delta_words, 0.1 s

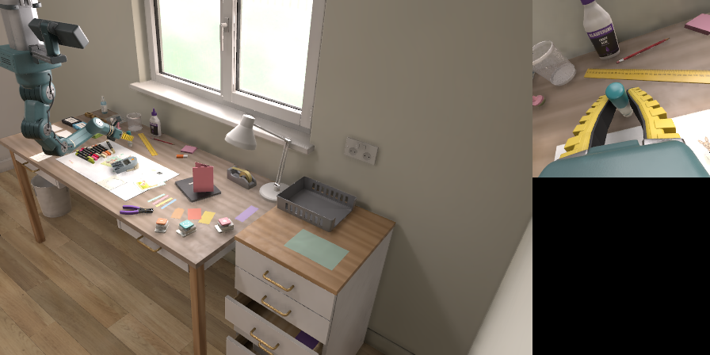R -726 1043 2150, 53 56 64, 77 0 -64, 21. Base. Camera 1048, 3 51 86, 100 -5 0

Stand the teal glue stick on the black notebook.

R left 2 up 23 near 3 close 2
